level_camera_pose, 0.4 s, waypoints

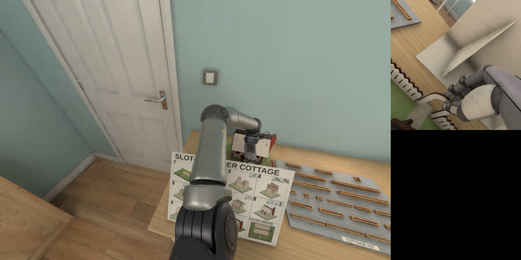R 264 551 383, 1 100 -5, -26 -4 -97, 0, tips 12 33 104, 20 45 106, 5 45 105, -8 36 47. Base. Head -75 40. Camera 641, 0 64 76, 100 0 0
R566638346501600495474496403000t500500500i500500500m500500500r500500500 B500500500 E500500

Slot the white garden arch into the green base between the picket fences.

R566636346t500511496i499493498m500494497 E501500
